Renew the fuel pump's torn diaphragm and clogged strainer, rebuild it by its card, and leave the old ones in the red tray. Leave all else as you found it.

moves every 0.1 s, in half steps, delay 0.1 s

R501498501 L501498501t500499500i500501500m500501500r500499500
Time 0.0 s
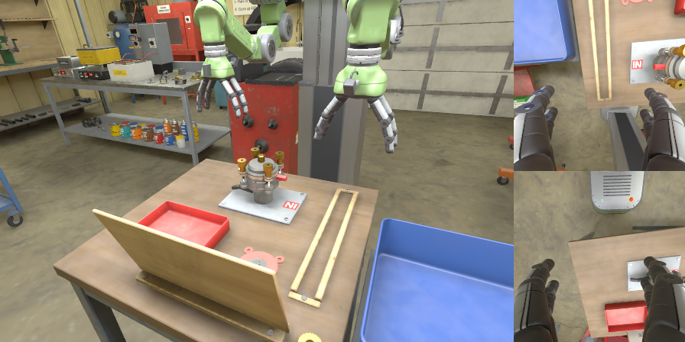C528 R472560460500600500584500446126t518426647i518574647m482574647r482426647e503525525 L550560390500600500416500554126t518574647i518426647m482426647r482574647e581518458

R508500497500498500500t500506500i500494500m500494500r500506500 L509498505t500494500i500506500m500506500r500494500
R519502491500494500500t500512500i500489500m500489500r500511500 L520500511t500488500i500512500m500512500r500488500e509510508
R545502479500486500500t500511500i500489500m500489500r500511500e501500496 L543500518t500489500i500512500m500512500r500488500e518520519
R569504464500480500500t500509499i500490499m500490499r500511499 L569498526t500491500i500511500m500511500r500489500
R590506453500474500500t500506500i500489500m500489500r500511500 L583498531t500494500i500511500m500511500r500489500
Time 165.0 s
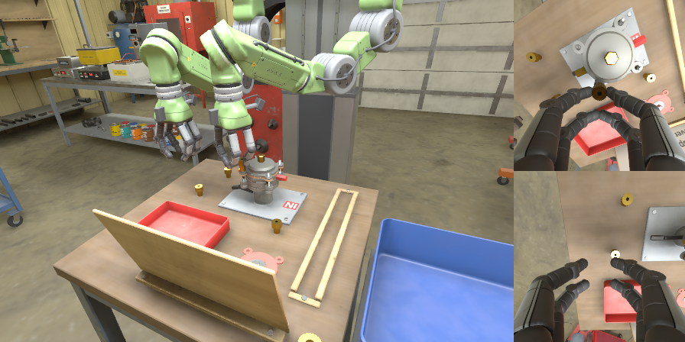C528 R446578422500600500589500455032t518476646i518524647m482524646r482476646e482542485 L485575400500600500566500425016t519516646i518484646m482495642r482506642e548535439

L518498495500384500500
L518498498500384500500
L518498501500384500500t501486494i500519492m500508496r500492496
L517498505500386500500m500507497r500493497
L516500509500394500500i500518493
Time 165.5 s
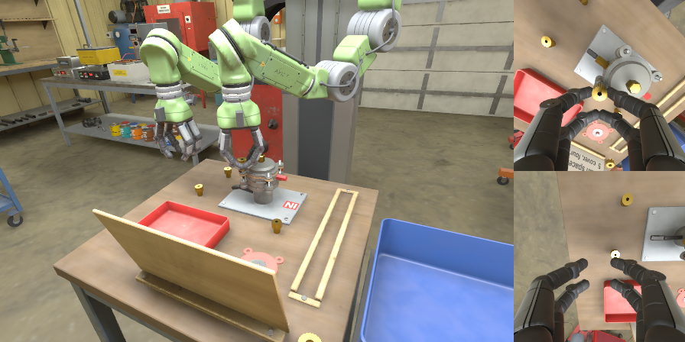C528 R446578422500600500589500455032t518476646i518524647m482524646r482476646e482542485 L490575398500600500594500535016t518516646i518484646m482494643r482506643e550540439

L510500507500432500500
hold
hold
hold
L500498500500504500500t500493498i500509497m500503499r500497499
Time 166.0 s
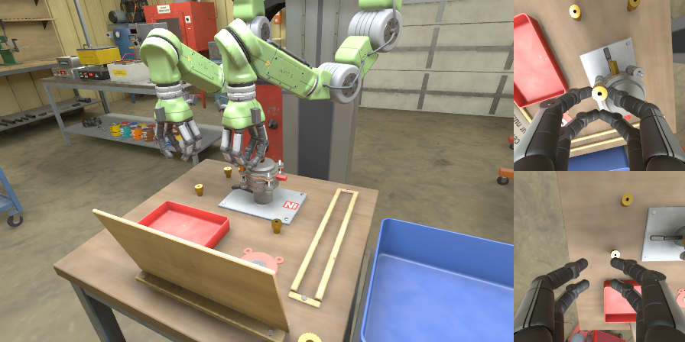C528 R446578422500600500589500455032t518476646i518524647m482524646r482476646e482542485 L492575399500600500573500569016t519516646i518484646m482494643r482506643e551541439

L500498500500514500500t500499500i500500501m500501500r500499500
L494500497500554500500t500501500i500499500m500499500r500501500
L488500495500596500500t500501500i500498500m500498500r500502500
L484498496499614501500t500502499i500498499
L484498499499618501500t500502500i500498500m500497500r500503500
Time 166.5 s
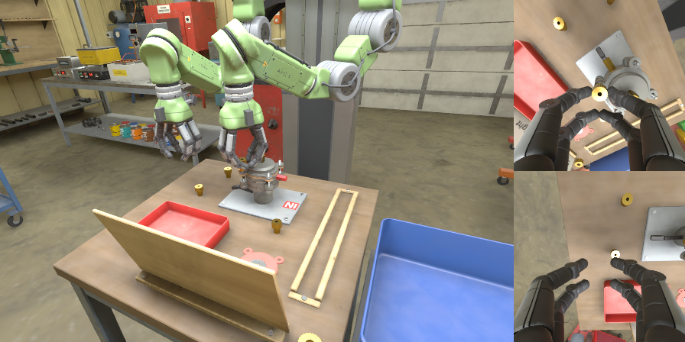C528 R446578422500600500589500455032t518476646i518524647m482524646r482476646e482542485 L490575399500600500593500536020t519518647i518482647m482493643r482508643e550539439

L483498503500618500500t500502499i500498500
L485498508500616500500t500501500i500499500m500495501r500505501
L488498510499616501500m500493502r500507502
L491498513499616501500m500492502r500508502
L495498517500616500500m500493502r500506502
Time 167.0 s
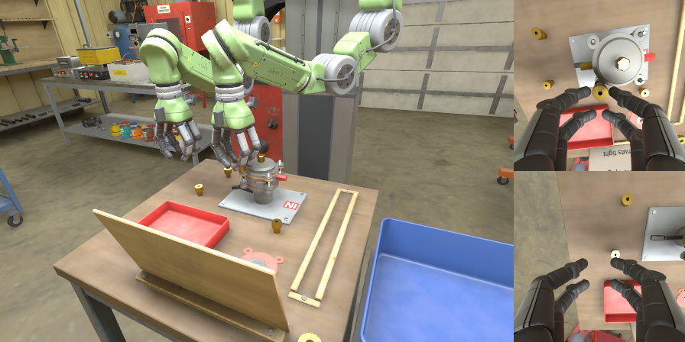C528 R446578422500600500589500455032t518476646i518524647m482524646r482476646e482542485 L485575399500600500574500432025t519521647i518480647m482488644r482513644e548535439

L496498519500618500500t499500500r500504502
L501500520500616500500m500497501r500503501
L504500520500616500500
L508500518500616500500
L512498517500616500500
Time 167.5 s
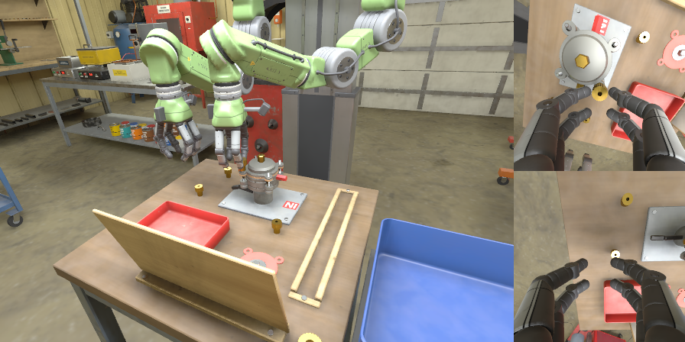C528 R446578422500600500589500455032t518476646i518524647m482524646r482476646e482542485 L484575404500600500462500407025t518520647i518480646m482480646r482520646e550530442

L515498514499616501500
L517498511500618500500
L519498506500618500500
L519500504500610500500
L514500502500568500500
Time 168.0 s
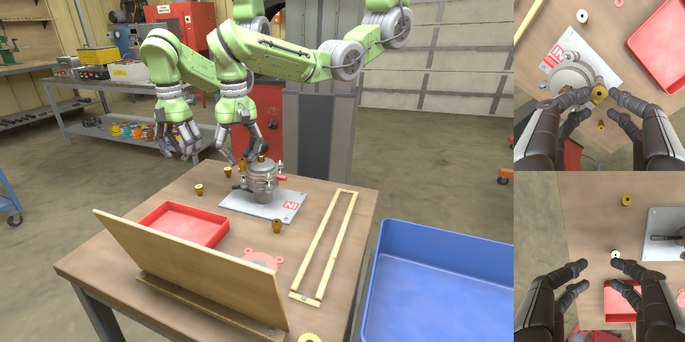C528 R446578422500600500589500455032t518476646i518524647m482524646r482476646e482542485 L487575407500600500402500481025t518520647i518480646m482480646r482520646e554527444

hold
hold
hold
L500498500500496500500t500495500i500505500m500504500r500496500
L499498501500492500500
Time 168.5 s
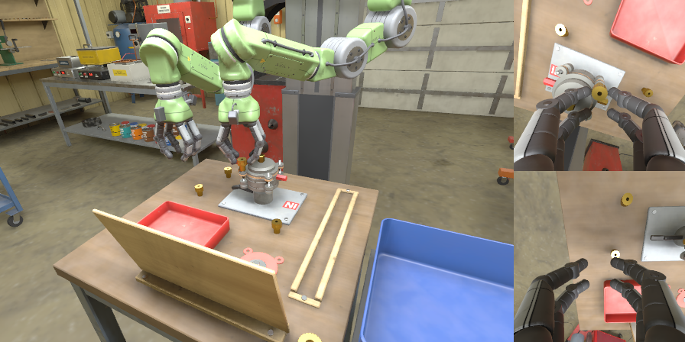C528 R446578422500600500589500455032t518476646i518524647m482524646r482476646e482542485 L489575407500600500401500511025t518520647i518480646m482480646r482520646e555526445

L500498503500488500500t500495500i500505500m500504500r500496500
L499498501500480500500t500498499i500505498m500503499r500497499
L494500500500444500500t500491496i500514494m500511495r500489495
L487500499500406500500t500485493i500522490m500519491r500481491
L484498496499388501500t500483492i500524489m500520491r500480491
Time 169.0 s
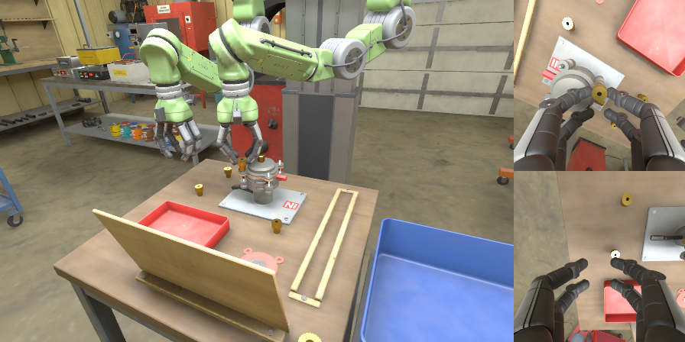C528 R446578422500600500589500455032t518476646i518524647m482524646r482476646e482542485 L488575407500600500401500487018t518517647i518483646m482487645r482514645e554527444

L486498492499384501500t500483493i500524489
L488498489500384500500r500488495
L491498486500386500500
L495498485500386500500
L498498485500384500500
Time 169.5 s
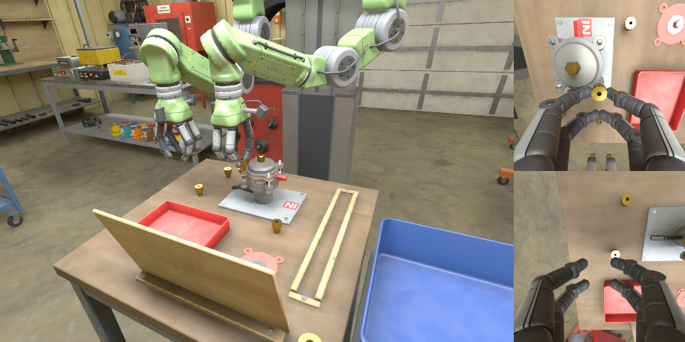C528 R446578422500600500589500455032t518476646i518524647m482524646r482476646e482542485 L484575404500600500474500403016t518515646i518484646m482495642r482506642e549532441

L504498484499384501500
L507498484499384501500
L509498487500384500500
L512498490500384500500
L515498492500384500500
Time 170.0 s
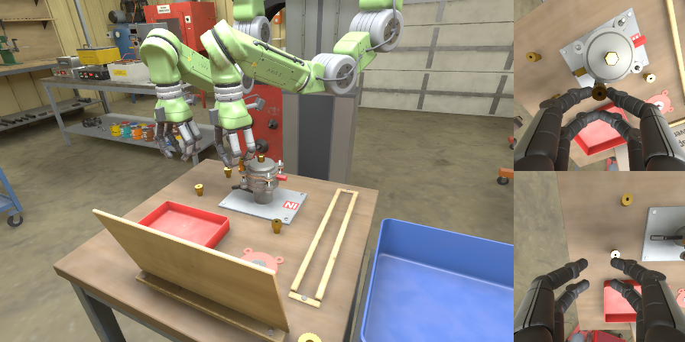C528 R446578422500600500589500455032t518476646i518524647m482524646r482476646e482542485 L485575399500600500574500433016t518516646i518484646m482495642r482506642e548536438

L517498494501386501500
L518498498500384500500
L520498502500384500500
L517500505500386500500i500523490m500511495r500489495
L516500509500392500500
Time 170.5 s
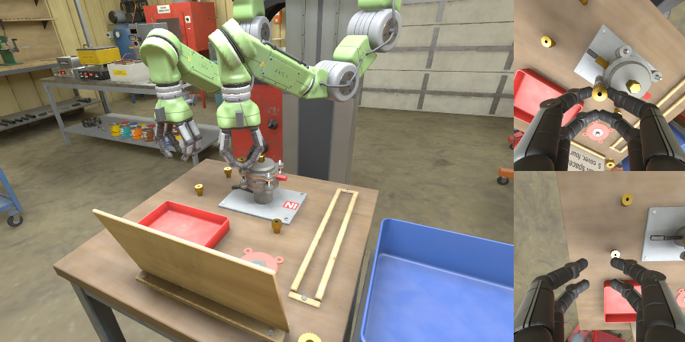C528 R446578422500600500589500455032t518476646i518524647m482524646r482476646e482542485 L489575398500600500597500524016t518516646i518484646m482495642r482506642e550540438

L510498507500432500500
hold
Lt501484493i500521491m500510495r500490495
L501500501500500500500r500491495
Lt501485494i500520492m500509496r500491496
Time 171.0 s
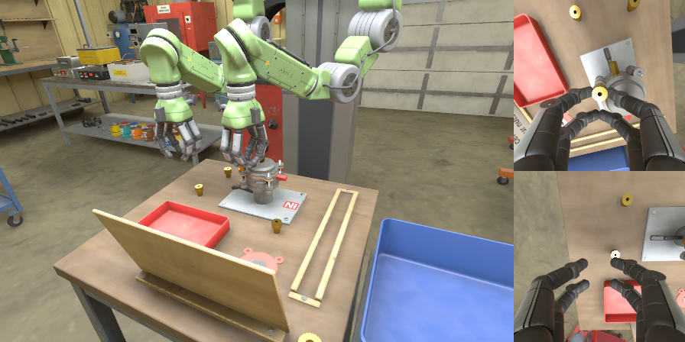C528 R446578422500600500589500455032t518476646i518524647m482524646r482476646e482542485 L491575399500600500573500569016t518516646i518484646m482495642r482506642e551541439

Lt500488495i500515494m500507497r500493497
L500498500500504500500t500496498i500505498m500502499r500498499
L500500500500516500500t500501500i500499500m500499500r500501500
L494500497500554500500t500501500i500499500m500499500r500501500
L488500495500594500500t500502500i500498500m500498500r500502500
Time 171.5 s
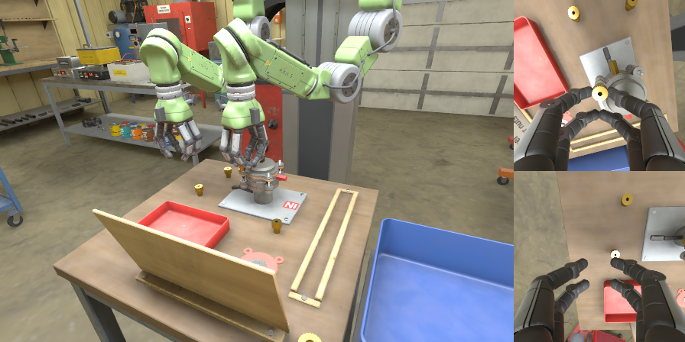C528 R446578422500600500589500455032t518476646i518524647m482524646r482476646e482542485 L491575399500600500579500561019t519518647i518483646m482493643r482507643e551540439

L484498496499614501500t500502500i500498500m500498500r500502500
L484498499499616501500t500502500i500498500m500498500r500502500
L485498505500616500500m500498500r500502500
L485498508500616500500m500494501r500506501
L488498510499618501500m500492503r500508503
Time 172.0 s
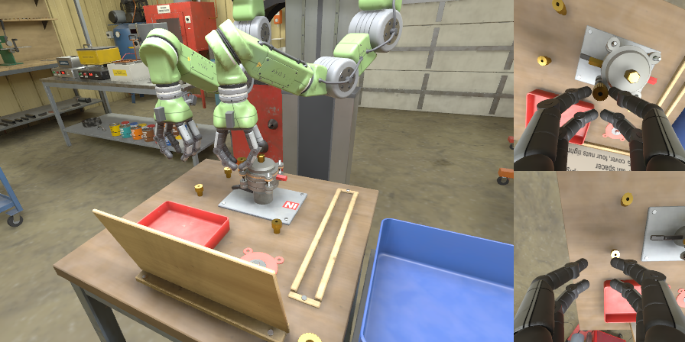C528 R446578422500600500589500455032t518476646i518524647m482524646r482476646e482542485 L487575398500600500596500471024t519520647i518480647m482491643r482509643e549536438

L491498513499618501500m500492503r500508503
L493498516500616500500m500494502r500506502
L496498519500616500500m500496501
L501498520500616500500r500502501
L504498520499616501500
